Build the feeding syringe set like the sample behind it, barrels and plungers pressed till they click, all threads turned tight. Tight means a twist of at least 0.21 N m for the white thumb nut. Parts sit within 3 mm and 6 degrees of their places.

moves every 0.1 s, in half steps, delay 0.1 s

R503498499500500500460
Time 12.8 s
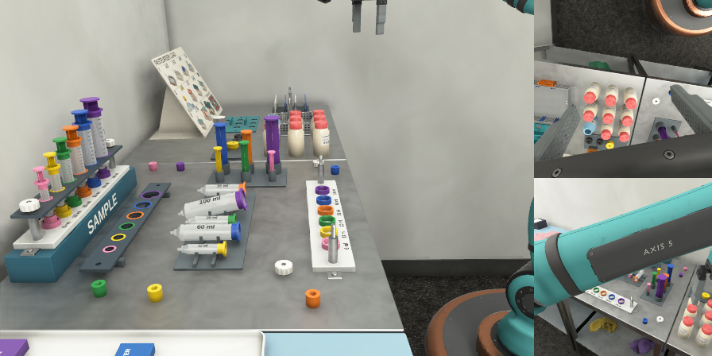C521 R568524582500600500533500406110

R498500492500488500460
R491502480500472500460
R484518462500454500460
R475540446500444500467
R466568431500434500500
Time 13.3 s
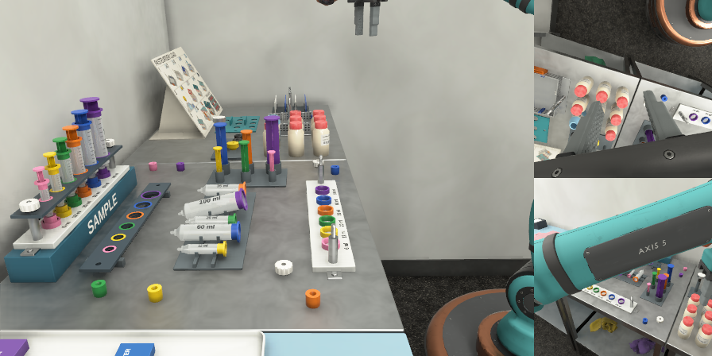C521 R565526578501600500550500413039

R456588416499424502500
R452604408499418502500
R450608404499416502500
R452606408499420502500
R456598416499426502500
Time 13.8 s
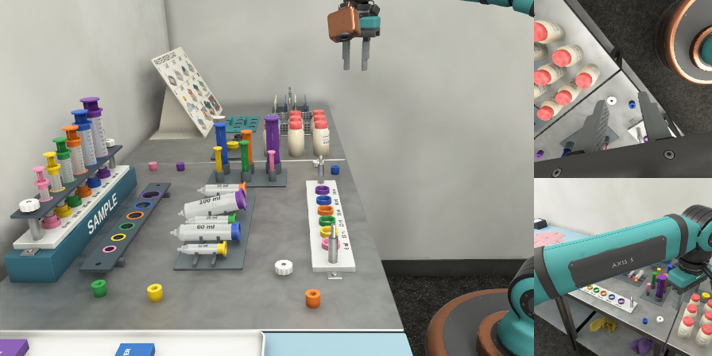C521 R555548559500600500591500458037

R466582431499438502500
R475560446499454502500
R484536466499472502500
R494516484500486500500
hold
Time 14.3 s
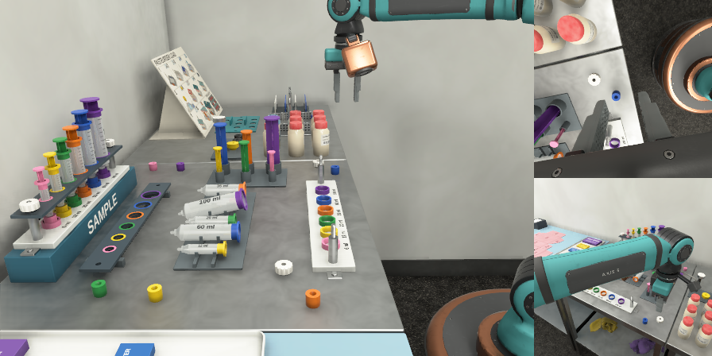C521 R548563546500600500600500496037

R503498499
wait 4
R504496498
hold
hold
R504496498
hold
hold
R494512487499490502500
R485532471499480502500
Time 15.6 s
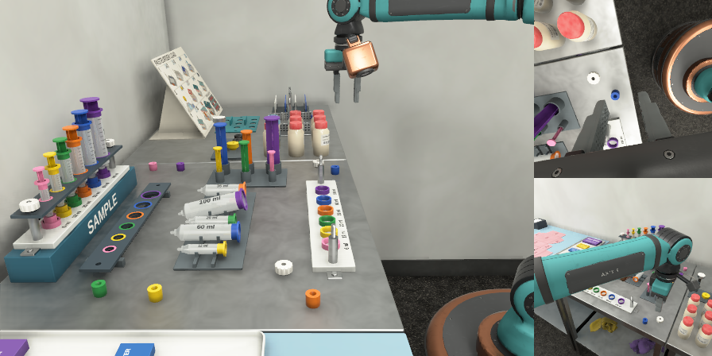C521 R548563546500600500600500497037

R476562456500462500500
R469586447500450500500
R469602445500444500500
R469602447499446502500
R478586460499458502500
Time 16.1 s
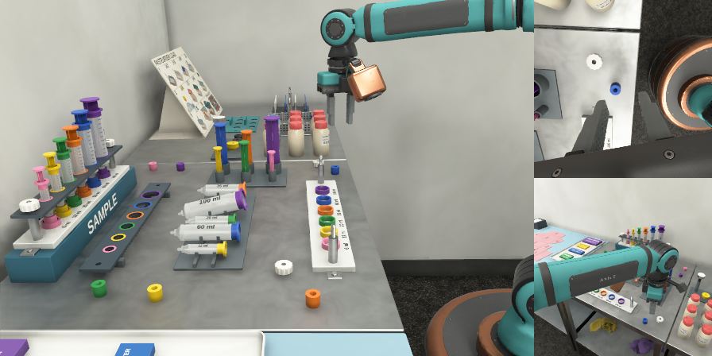C521 R542578537500600500597500526037

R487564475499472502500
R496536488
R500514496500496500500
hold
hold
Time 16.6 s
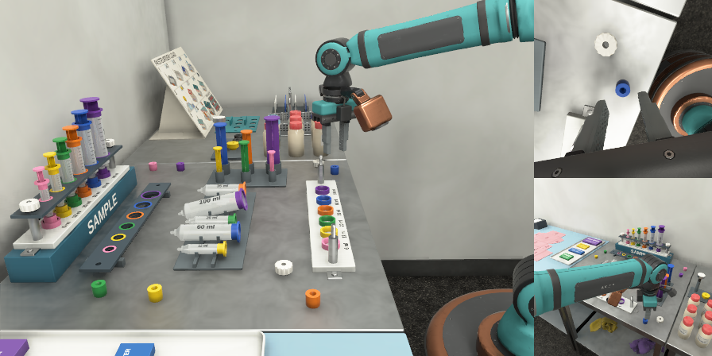C521 R539592532499600500589501545037

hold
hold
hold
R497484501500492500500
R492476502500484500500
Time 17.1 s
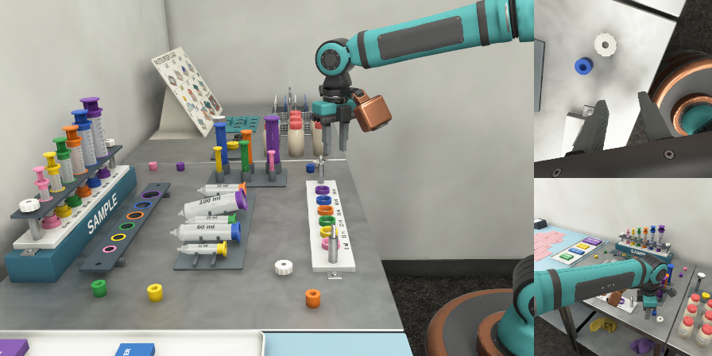C521 R539592532500600500589500545037

R487488501500478500500
R487508501500480500500
R492514502502486501500
hold
hold
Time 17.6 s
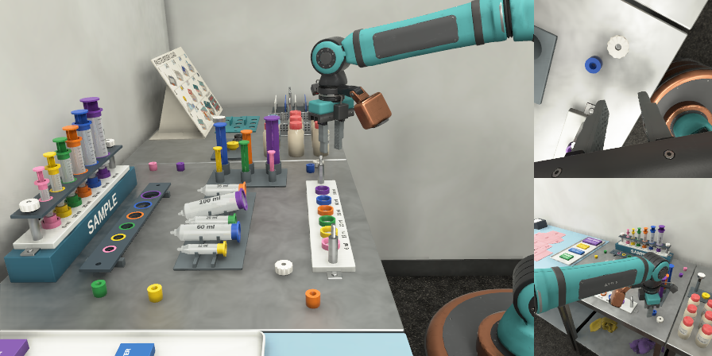C521 R536592532500600500583500556037

hold
R501484498500518500500
R501470498500538500500
R500458500502568501500
R499456502503590502500
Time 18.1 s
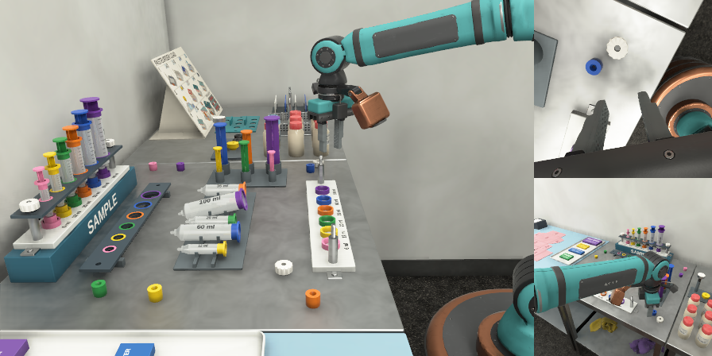C521 R536590532500600500587500549037

R496458502504606500500
R495462504504610500500
R495466504506612499500
R495470504506612499500
R495472504504614498500
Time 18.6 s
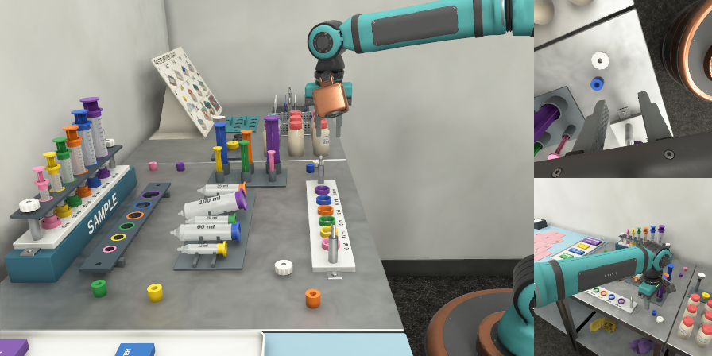C521 R535581533501600504596500473037

R495476504504614498500
R496478502504612498500
R496480500504612498500
R494480501502612497500
R494482501500612496500
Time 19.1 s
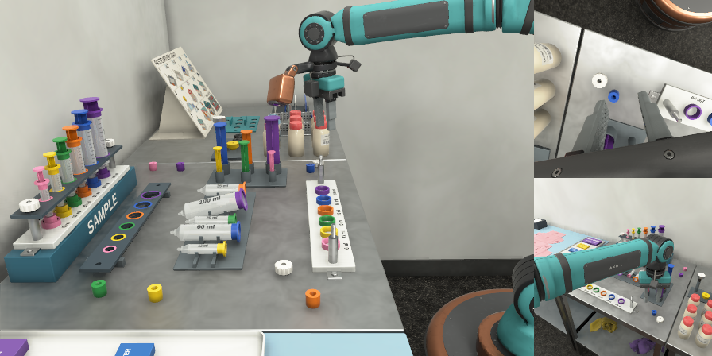C521 R533577534507600503548500412037

R494482501500612496500
R494484498499614497500
R494486498498614496500
R493486500498612496500
R491488499498612496500
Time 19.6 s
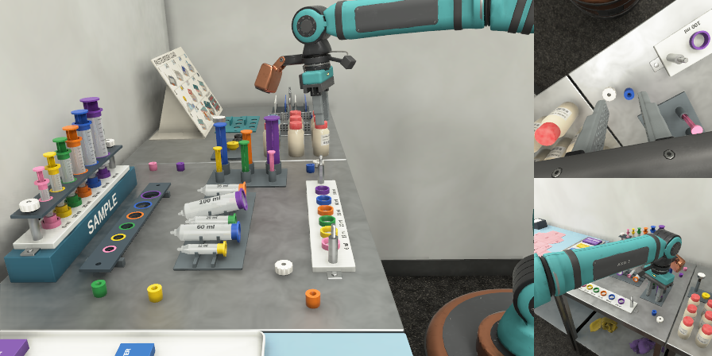C521 R531573534509599495453499412037

R491490499498612496500
R491492499497612498500
R490494501496612500500
R488496500496612500500
R489500502496614500500
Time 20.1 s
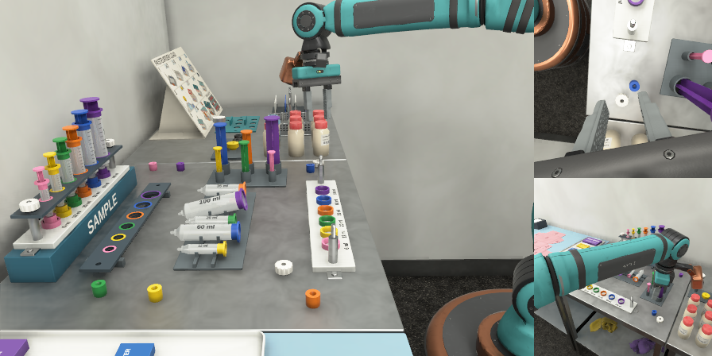C521 R529571534503599486402500480037

R489508502494614501500
R488516504496612502500
R488528504496612502500
R488542504496610502500
R492562505498602503500
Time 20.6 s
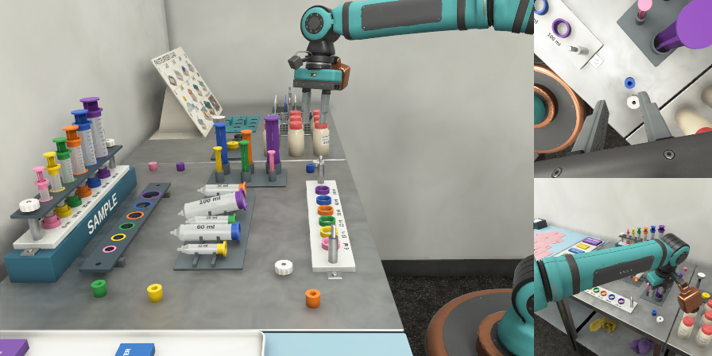C521 R526574535488598486423500563037

R495574504498590503500
R498572503498566503500
R499558502499544502500
R502534501502522501500
hold
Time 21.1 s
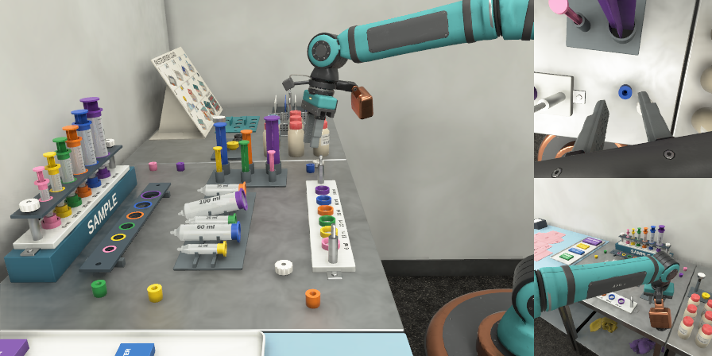C521 R524589536480598494475501597037

R503500499500502500500
hold
R503498499
R504502498
R504516498
